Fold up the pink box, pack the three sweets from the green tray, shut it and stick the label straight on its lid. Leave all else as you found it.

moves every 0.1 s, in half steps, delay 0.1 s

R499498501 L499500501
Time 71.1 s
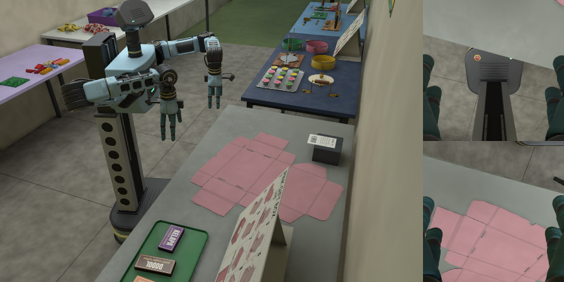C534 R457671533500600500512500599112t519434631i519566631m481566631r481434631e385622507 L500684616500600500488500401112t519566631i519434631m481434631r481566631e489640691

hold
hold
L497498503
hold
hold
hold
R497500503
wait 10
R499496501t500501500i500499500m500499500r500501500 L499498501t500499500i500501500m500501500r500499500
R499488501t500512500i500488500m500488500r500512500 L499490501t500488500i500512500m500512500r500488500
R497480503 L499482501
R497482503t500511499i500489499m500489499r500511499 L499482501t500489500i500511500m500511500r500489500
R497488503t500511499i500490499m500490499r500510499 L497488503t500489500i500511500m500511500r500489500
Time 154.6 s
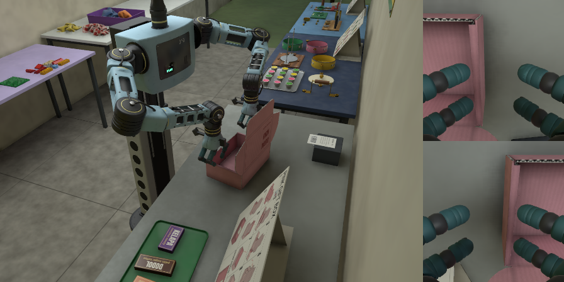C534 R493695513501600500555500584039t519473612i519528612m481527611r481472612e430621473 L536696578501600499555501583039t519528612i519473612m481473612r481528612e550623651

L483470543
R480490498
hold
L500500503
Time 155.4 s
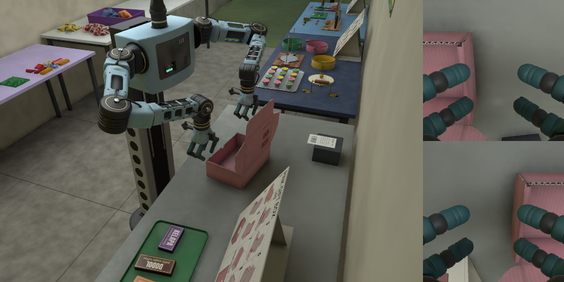C534 R487692513500600500555500584039t519473612i519528612m481527611r481472612e424619472 L534692583500600500555500583039t519528612i519473612m481473612r481528612e549621657

L499500501
R499502501
hold
hold
hold
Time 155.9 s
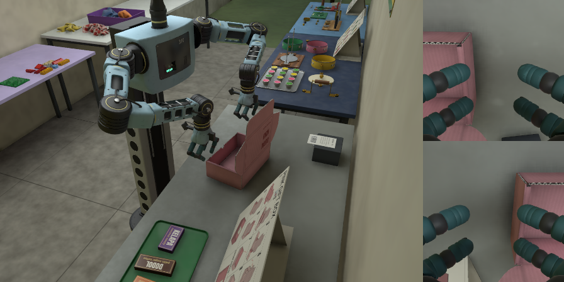C534 R487692513500600500555500584039t519473612i519528612m481527611r481472612e424620472 L534692583500600500555500583039t519528612i519473612m481473612r481528612e549621657

hold
Lt500505506i500495506m500495506r500505506
Lt500516515i500483515m500483515r500517515
Lt500529517i500470518m500470518r500530518
Lt500531511i500471513m500471513r500528513
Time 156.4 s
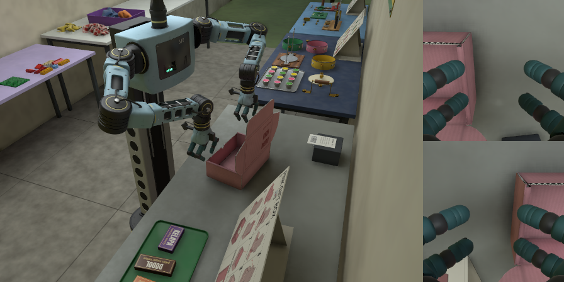C534 R487692513500600500555500584039t519473612i519528612m481527611r481472612e424620472 L534692583500600500555500583072t519545627i519457626m481457626r481543626e549621657

Lt500520504i500482506m500482506r500518506
Li500488501m500488501r500512501
Lt500503500
hold
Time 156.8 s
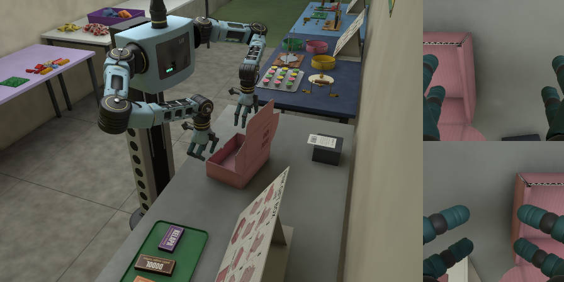C534 R487692513500600500555500584039t519473612i519528612m481527611r481472612e424620472 L534692583500600500555500583112t519566631i519436631m481436631r481565631e549621657

Rm500501501
Rt500495506i500505506m500505506r500495506
Rt500483515i500517515m500517515r500483515
Rt500471518i500530518m500530518r500470518
Rt500469512i500528514m500529514r500472514
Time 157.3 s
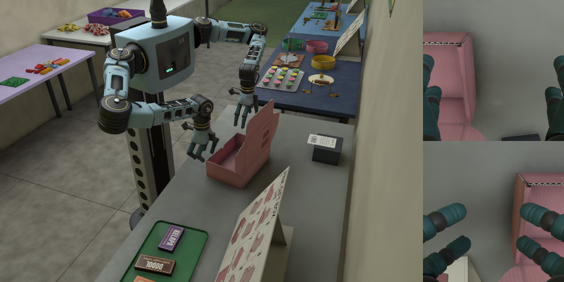C534 R487692513500600500555500584061t519461623i519538622m481538622r481462622e424620472 L534692583500600500555500583112t519567631i519434631m481434631r481566631e549621657

Ri500518506m500518506r500482506
Rt500491500i500512501m500512501r500488501
hold
Rr500496499
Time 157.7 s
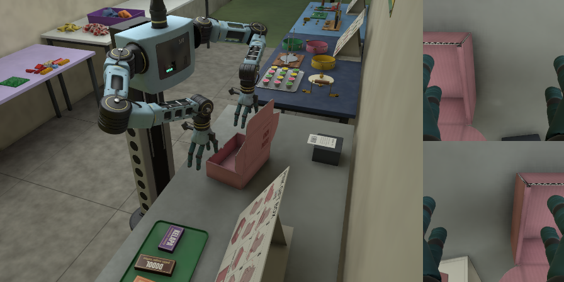C534 R487692513500600500555500584112t519435631i519564632m481563631r481436632e424620472 L534692583500600500555500583112t519567631i519434631m481434631r481566631e549621657

B501499500
B505492500
B513479500
B521466500
